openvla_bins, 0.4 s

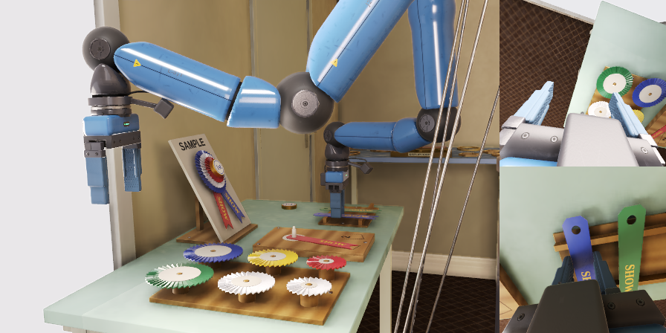R 254 131 1470, 3 99 14, 37 -14 92, 35. L -217 39 835, 4 99 14, 27 -14 95, 94. Base. Camera 375, -4 -99 -14

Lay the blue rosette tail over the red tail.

120 101 109 128 125 128 92 128 128 128 128 128 128 255 128 128 128
